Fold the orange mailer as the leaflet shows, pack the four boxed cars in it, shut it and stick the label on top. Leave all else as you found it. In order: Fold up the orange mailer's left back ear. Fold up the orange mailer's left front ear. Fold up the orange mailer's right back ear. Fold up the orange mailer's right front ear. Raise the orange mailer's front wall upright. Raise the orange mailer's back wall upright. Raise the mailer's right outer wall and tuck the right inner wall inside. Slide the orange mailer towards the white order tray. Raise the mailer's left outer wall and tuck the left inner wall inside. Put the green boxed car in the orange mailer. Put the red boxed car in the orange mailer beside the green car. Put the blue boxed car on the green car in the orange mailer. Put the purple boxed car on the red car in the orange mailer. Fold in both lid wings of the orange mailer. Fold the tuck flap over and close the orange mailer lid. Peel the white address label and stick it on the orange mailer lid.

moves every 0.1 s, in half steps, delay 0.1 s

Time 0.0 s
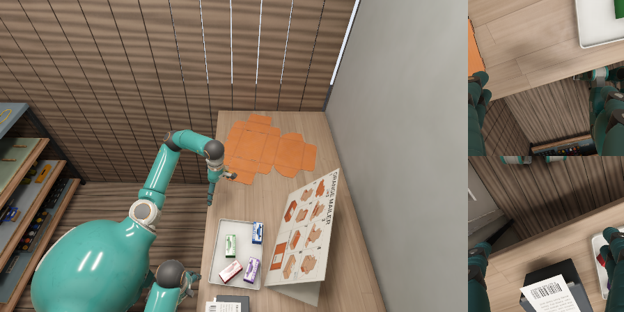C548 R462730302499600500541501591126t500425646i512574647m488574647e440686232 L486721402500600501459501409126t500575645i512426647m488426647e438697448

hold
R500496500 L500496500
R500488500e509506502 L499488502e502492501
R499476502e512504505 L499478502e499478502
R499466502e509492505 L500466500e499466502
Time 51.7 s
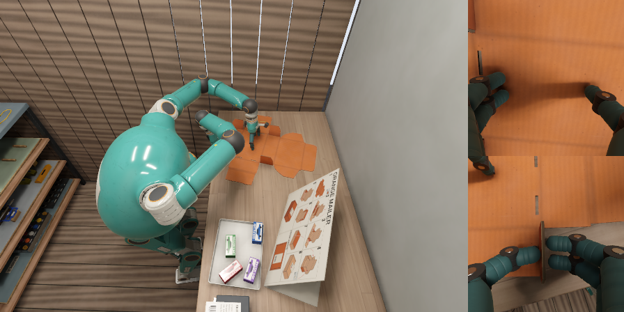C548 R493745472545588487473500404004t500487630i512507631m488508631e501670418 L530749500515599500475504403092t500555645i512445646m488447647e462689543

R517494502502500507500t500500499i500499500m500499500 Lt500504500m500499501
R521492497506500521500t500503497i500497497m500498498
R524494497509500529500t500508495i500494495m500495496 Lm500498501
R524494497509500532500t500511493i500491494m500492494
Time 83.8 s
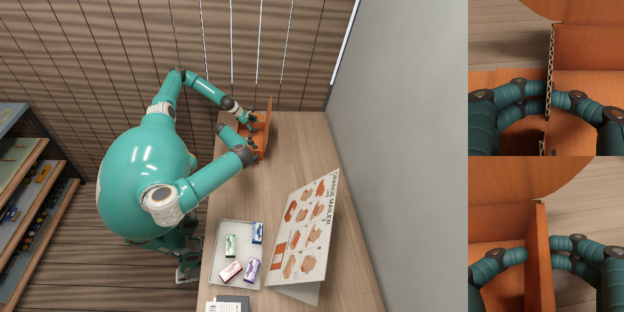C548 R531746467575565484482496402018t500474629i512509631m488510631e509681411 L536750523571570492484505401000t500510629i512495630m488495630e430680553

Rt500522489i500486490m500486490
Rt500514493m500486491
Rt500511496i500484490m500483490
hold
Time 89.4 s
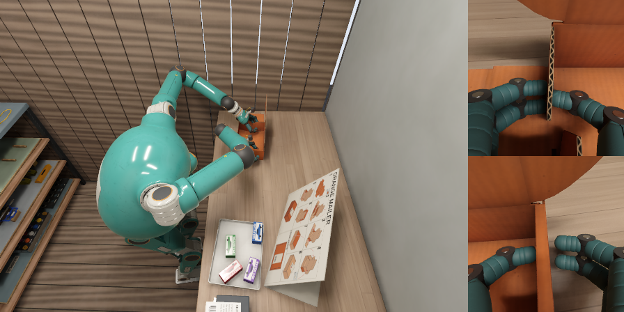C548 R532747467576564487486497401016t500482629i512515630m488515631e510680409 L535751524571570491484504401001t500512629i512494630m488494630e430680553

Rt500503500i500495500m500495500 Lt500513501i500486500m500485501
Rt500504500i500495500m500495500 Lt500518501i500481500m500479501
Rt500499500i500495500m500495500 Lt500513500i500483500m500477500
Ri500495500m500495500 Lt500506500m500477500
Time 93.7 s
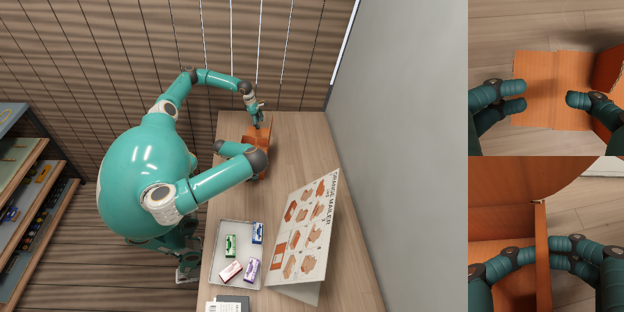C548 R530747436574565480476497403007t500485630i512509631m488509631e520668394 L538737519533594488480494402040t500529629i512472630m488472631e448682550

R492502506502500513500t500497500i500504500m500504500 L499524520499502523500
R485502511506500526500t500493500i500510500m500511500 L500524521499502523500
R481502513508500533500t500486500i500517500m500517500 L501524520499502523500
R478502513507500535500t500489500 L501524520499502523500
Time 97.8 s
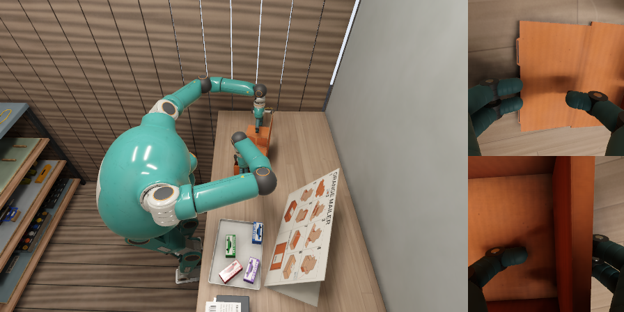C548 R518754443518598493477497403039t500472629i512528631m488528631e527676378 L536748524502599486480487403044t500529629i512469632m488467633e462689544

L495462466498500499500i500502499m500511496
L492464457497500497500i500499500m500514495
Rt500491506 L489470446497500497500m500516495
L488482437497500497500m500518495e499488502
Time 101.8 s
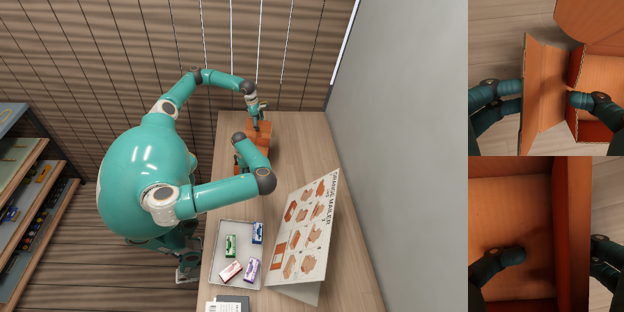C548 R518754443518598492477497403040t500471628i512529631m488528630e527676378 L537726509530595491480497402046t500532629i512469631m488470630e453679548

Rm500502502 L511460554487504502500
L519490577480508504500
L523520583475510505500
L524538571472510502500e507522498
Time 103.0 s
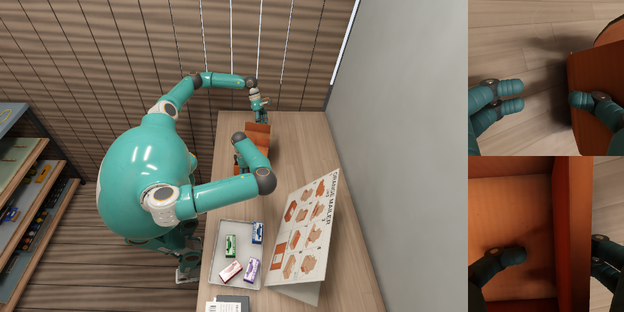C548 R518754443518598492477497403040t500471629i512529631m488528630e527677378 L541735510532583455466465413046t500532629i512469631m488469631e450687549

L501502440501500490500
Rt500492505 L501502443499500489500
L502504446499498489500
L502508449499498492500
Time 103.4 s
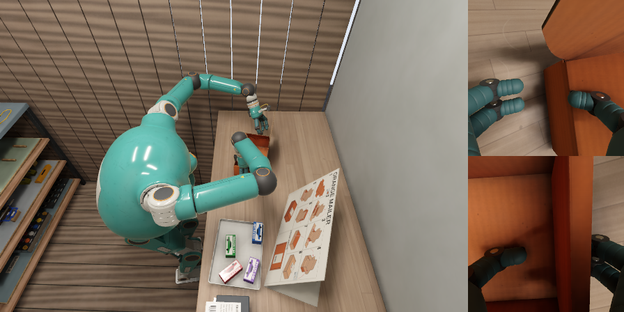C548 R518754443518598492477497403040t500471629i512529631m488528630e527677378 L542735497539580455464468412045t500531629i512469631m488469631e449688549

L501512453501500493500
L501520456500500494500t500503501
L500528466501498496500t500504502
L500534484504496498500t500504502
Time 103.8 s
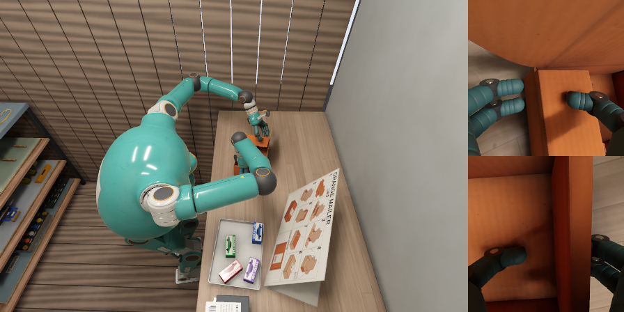C548 R518754443518598492477497403040t500471629i512529631m488528630e527677378 L541739487544578455463470412046t500532629i512469631m488469631e450691548

L501530496
hold
hold
Rm500503502
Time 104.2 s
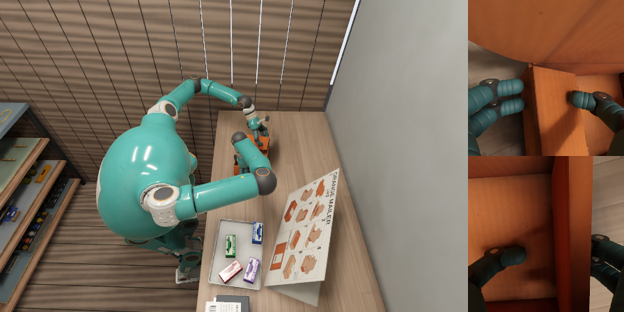C548 R518754443518598492477497403040t500471629i512529631m488528630e527677378 L541741487544579456464471411048t500534630i512469631m488469631e451692548

Lt500499501
L500506503508496499500t500500501i500508500m500509500
L497512503518488497500i500512500m500512500
L497514503521486497500i500512500m500512500
L499516504515490497500t500496499i500501499m500502499
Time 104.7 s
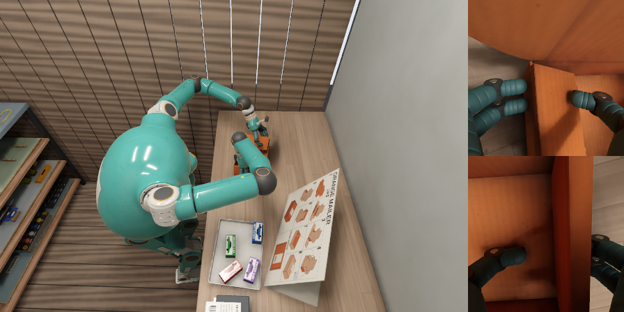C548 R518754443518598492477497403040t500471629i512529631m488528630e527677378 L541742488547581466468479407041t500534631i512476631m488476631e451691548

L499518504508494497500t500488496i500503497m500505496
L499520504502496494500t500481492i500507495m500509494
L502520507499498492500t500483492i500511494m500511494
L502518507496500489500t500486494i500512495m500513495
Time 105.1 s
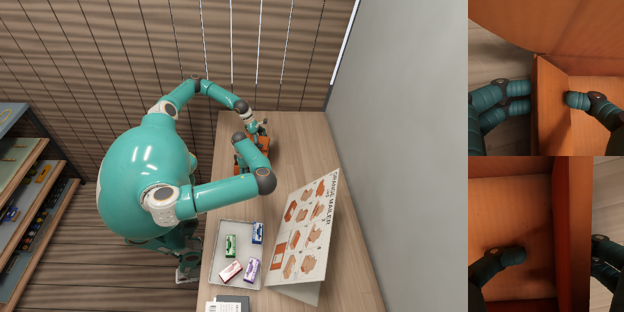C548 R518754443518598492477497403040t500471629i512529631m488528630e527677378 L541745489552581472472486405024t500522626i512482628m488481628e450692548

L501516508496500486500t500490498i500512497m500514497
L501516508500498484500t500490498
Rt500493505 L502518510507490482500t500489497i500511498m500512498
L504520511517480480500t500489496i500510497m500511497
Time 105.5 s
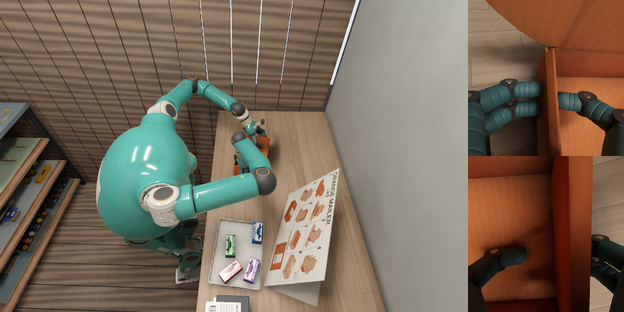C548 R518754443518598492477497403040t500471629i512529631m488528630e527677378 L541747491561574473471489405012t500517626i512489626m488488627e445694549

L505522510517478480500t500490498i500507499m500509499
L506526508510484482500t500494499i500504500m500505500
L505528507503492490500t500498502i500501502m500502502
L503528505502494494500t500499500i500499502m500500501
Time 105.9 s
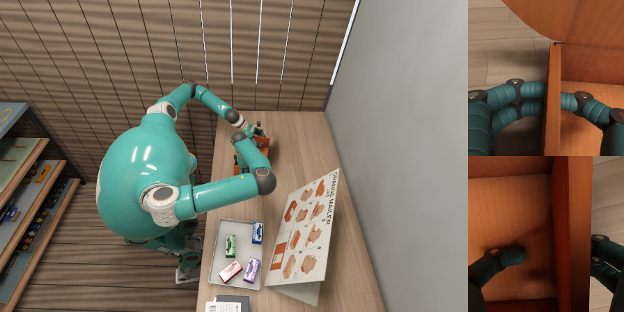C548 R518754443518598492477497403040t500471629i512529631m488528630e527677378 L542747492573567487481501402005t500515627i512493627m488493627e444700548

L503528505t500500501i500497502m500499502
Lt500501501m500498501
Lt500501501i500497501m500498501
Rm500504503 Lt500502501i500497501m500498501
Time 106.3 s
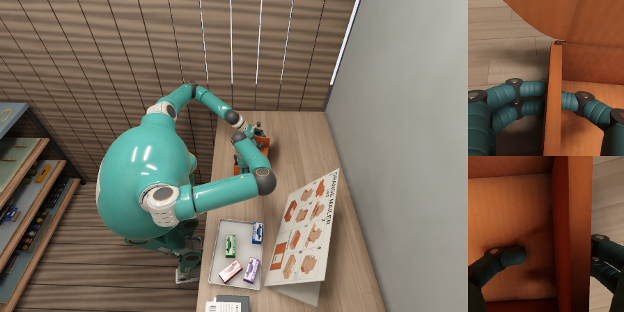C548 R518754443518598492477497403040t500471629i512529631m488528630e527677378 L542748492572568488482502402009t500517628i512491629m488491629e445700548

Lt500500502i500494502m500494502
L503516505501494490500t500498501i500503501m500504501
L503502505503492490500t500498501i500504501m500504501
L505494507503492490500m500505500
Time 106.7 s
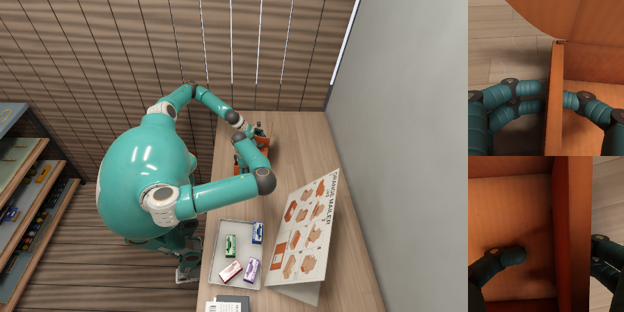C548 R518754443518598492477497403040t500471629i512529631m488528630e527677378 L542748492572569490484503401012t500518630i512489630m488490631e445701548

Li500505500m500505500
L505498504t500497499i500500499m500501500
Lt500492496i500503498m500503498
L503502503501498496500t500485492i500507495m500507494
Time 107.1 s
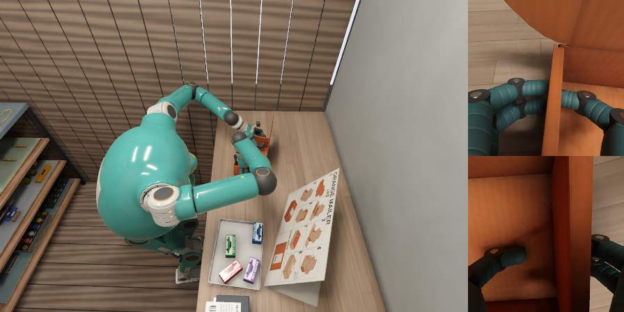C548 R518754443518598492477497403040t500471629i512529631m488528631e527677378 L542747493575566493486505401008t500518631i512493630m488494631e445702548

Lt500480487i500512493m500512491
Rm500504502 Lt500481487m500512491
Lt500480487i500511494m500514492
hold
L505502504501496498500t500483490i500509495m500511494
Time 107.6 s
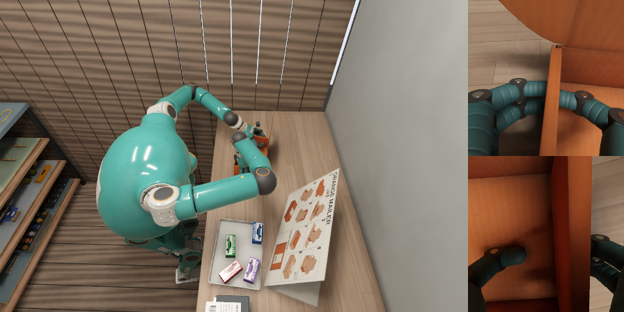C548 R518754443518598492477496403040t500471629i512529631m488528631e527677378 L542747493575566493486505401004t500516630i512495629m488495630e445702548

L506506502504494498500t500486492i500506497m500508496
L506512502t500489494i500505498m500506497
Rt500494504m500503502 L505520504503494497500t500490495i500504498m500505497
L505524504501496498500t500492496i500503499
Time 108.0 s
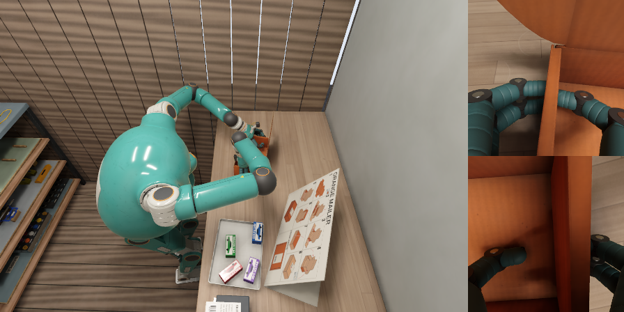C548 R518754443518598492477497403040t500471629i512529631m488528631e527677378 L542747492575565495488507401005t500516630i512495629m488495631e445704547

L505526504i500502499m500504498
Lt500493497
hold
Lt500494497
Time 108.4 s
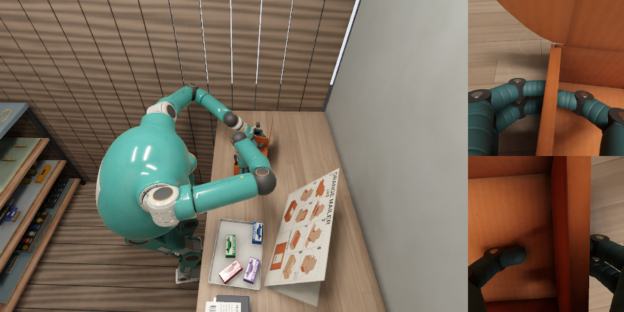C548 R518754443518598492477497403040t500471628i512529631m488528630e527677378 L542747492575566496488507401005t500516630i512494629m488494630e446704547

Lt500494498i500501500m500503499
hold
L505528504t500495498
Rt500495505 L505532504
L505534504
hold
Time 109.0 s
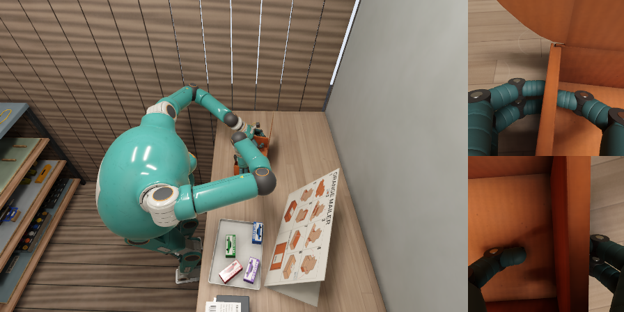C548 R518754443518598492477497403040t500471629i512529631m488528630e527677378 L542747492575566496488508401006t500516630i512494630m488494630e446704547

hold
hold
hold
hold
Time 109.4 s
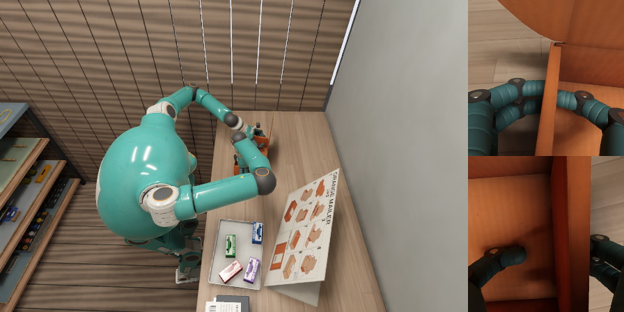C548 R518754443518598492477497403040t500471629i512529631m488528630e527677378 L542748492574567496488508401006t500516630i512494630m488494631e446704547

L505536504m500503499
Rt500495504 L505540504
hold
Rt500496504
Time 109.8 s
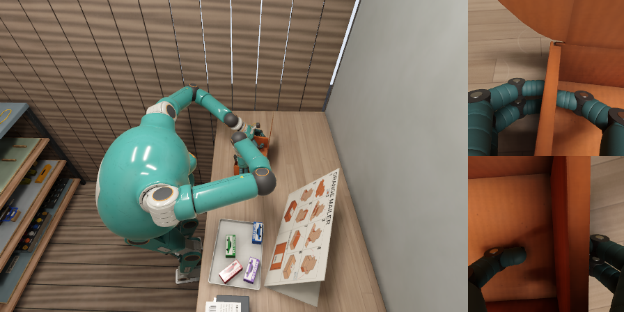C548 R518754443518598492477497403040t500471629i512529631m488528630e527677378 L542748492574567496488508401006t500516629i512493630m488493631e446704547

hold
hold
L506528505t500498499i500501500m500502499
L505518504t500501500i500501500m500501500
L505510504495500493500t500502500i500498500m500499500
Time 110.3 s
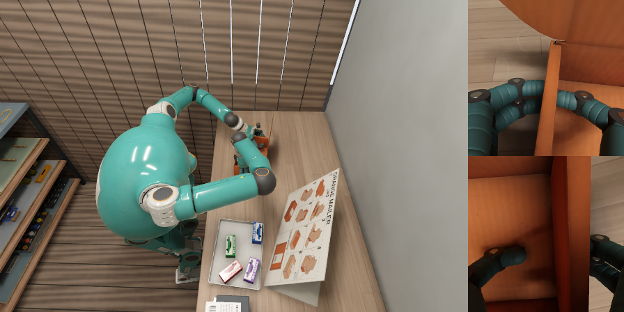C548 R518754443518598492477497403040t500471629i512529631m488528630e527677378 L542748492574568496488508401007t500517630i512493630m488493631e446704547

L506504502492504493500t500503500i500497500m500497500
L504498501492506493500t500503500i500495500m500496500
L504494501494506495500t500507500i500489500m500488499
Rm500502503 L504496501495506496500i500488500m500487499
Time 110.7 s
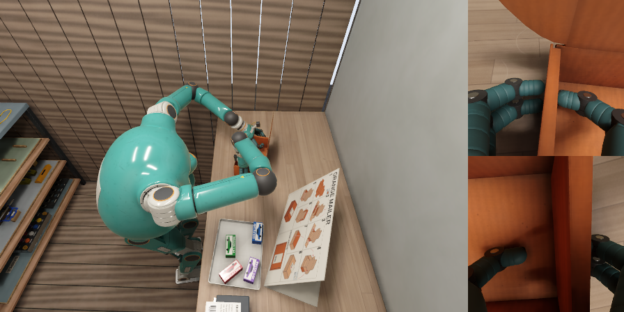C548 R518754443518598492477497403040t500471629i512529631m488529631e527677378 L542746492574566490484503401020t500522630i512486630m488486631e444702548

Lt500503500
Lm500495500
Lt500499500
Li500499500
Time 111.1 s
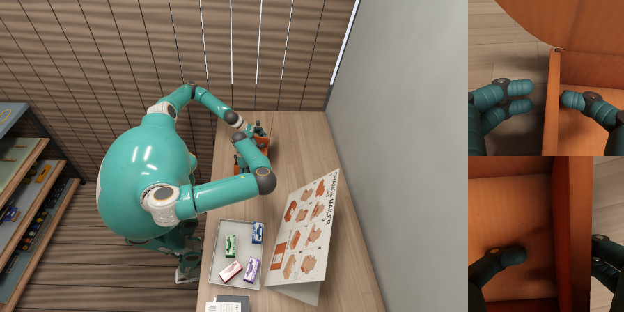C548 R518754443518598492477496403040t500471629i512529631m488529631e527677379 L542746492575565489483503401028t500524630i512479630m488478630e444701548

hold
L500506500
L500508500
hold
Rm500501502
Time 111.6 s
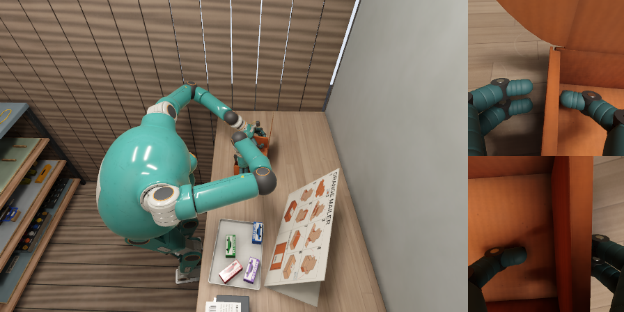C548 R518754443518598492477496403040t500471629i512529631m488529631e527677379 L542747492575565489483502401028t500523630i512479630m488478630e444702548

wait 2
R498500499 L485472503501502514500e506454508
R497474500 L465440507502502525500e505414515
R496444502499498492500m500500499 L457426519502504528500
R493426496502498486500t500502498m500499498 L456432533502504531500
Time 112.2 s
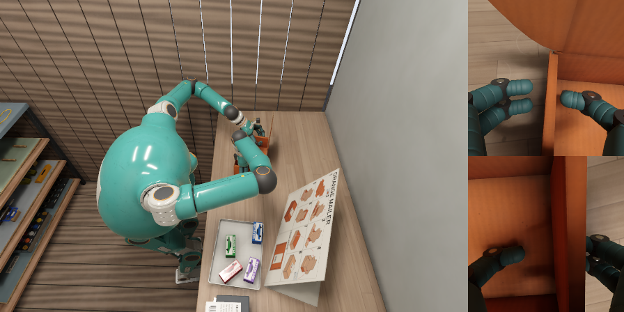C548 R518750444518598491477495403044t500467632i512529631m488530633e527672379 L537739494566574489482501402028t500523630i512479630m488478630e444687551

R487418491502498483500t500503497 L460436553504502530500
R482424482500500484500m500499499 L467450564503502527500
R468430467499500486500t500502499e493440486 L482472542
R460442455498500487500e492444485 L494492513
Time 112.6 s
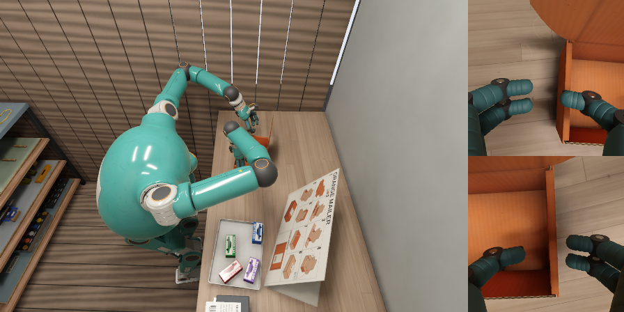C548 R514730439532595493478500402041t500470630i512529631m488528631e526659377 L529726506550586490481500402028t500523630i512478630m488478630e437673552

R472468468497500492500
R491492489
R500502500500500500500
R502502501
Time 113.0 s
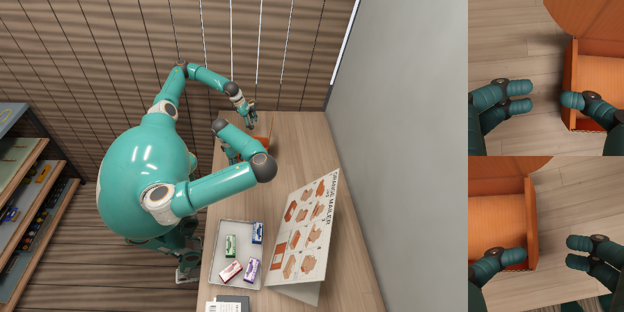C548 R510726435536593492478500402040t500471630i512529631m488528630e525655376 L529726506550586490481500402028t500523630i512478630m488478630e437673552

hold
hold
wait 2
L498500499
hold
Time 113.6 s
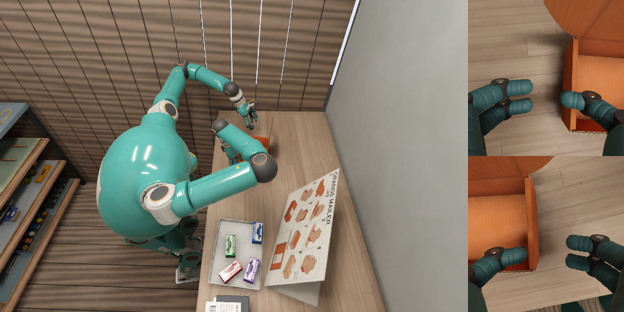C548 R510726435536593492478500402040t500471630i512529631m488528630e525655376 L529726506550586490481500402028t500523630i512478630m488478630e437673552

L500500500
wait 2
Rt500498502i500501502m500502502
Rt500490509i500511510m500511510
Rt500474516i500528516m500528516
Rt500461514i500534514m500534514
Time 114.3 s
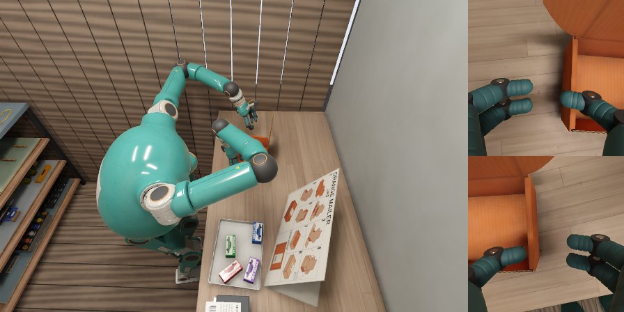C548 R510726435536593492478500402063t500460639i512541641m488541641e525655376 L529726506550586490481500402028t500523630i512478630m488478630e437673552

Rt500470508i500529507m500529507
Rt500481500
Rt500491498i500510499m500510499
hold
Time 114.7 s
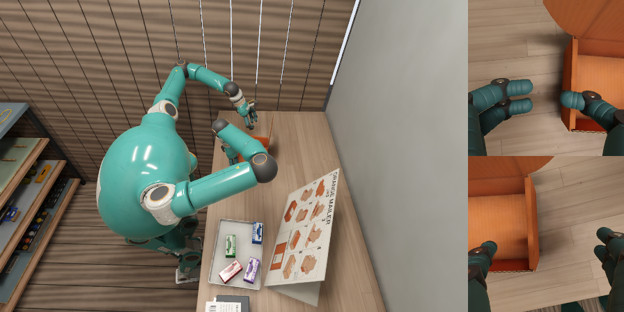C548 R510726435536593492478500402123t500429647i512569648m488569648e525655376 L529726506550586490481500402028t500523630i512478630m488478630e437673552

hold
R503498460500518503500t500511500i500492500m500492500 L487496539500488497500
R505496420503536505500t500512500i500489500m500489500 L472492579501478493500
R506494405506542505500t500512499i500489499m500489499 L466488592501474490500
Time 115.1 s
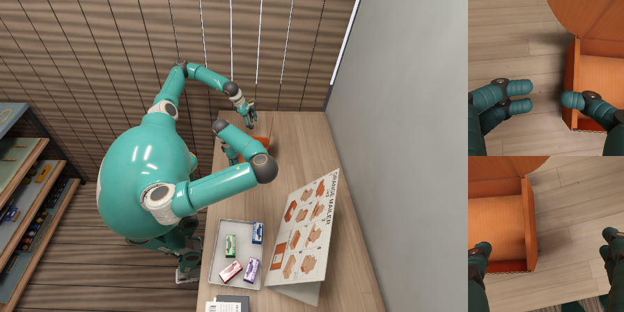C548 R511726429533594489469500405120t500431646i512568647m488568647e526655368 L527725512552585493487500401028t500523630i512478630m488478630e430665552

R507494403505542504500t500508499i500490499m500490499 L467490590499474489500
R508494404503542505500t500506500i500490500m500489500 L470492593500474487500
R507494406503540505500t500505500i500488500m500488500e493492404 L470490593502474489500
R507494406503540505500t500505500i500488500m500488500e484490402 L467490593501476490500e462442467
